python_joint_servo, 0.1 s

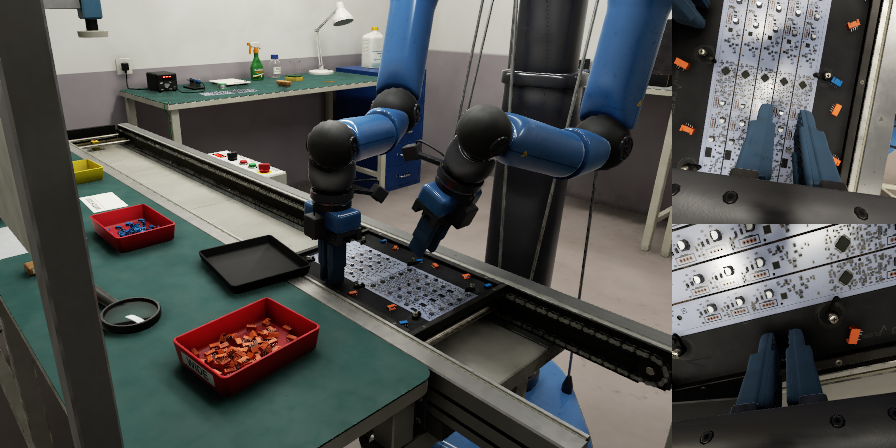R joints -16 16 81 0 -97 29, 515 -91 795, 0 0 -100, 23 97 0, 11. L joints -15 3 104 25 -104 102, 423 29 852, -7 -41 -91, -99 17 0, 20. Torso joints 692. Base. Camera 1154 443 1215, -72 -59 -37, -64 77 0
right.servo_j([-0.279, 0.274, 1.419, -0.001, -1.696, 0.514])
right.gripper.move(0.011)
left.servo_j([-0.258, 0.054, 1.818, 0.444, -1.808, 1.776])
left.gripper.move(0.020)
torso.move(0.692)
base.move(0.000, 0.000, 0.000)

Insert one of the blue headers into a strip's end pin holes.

right.servo_j([-0.279, 0.274, 1.423, -0.001, -1.701, 0.514])
right.gripper.move(0.000)
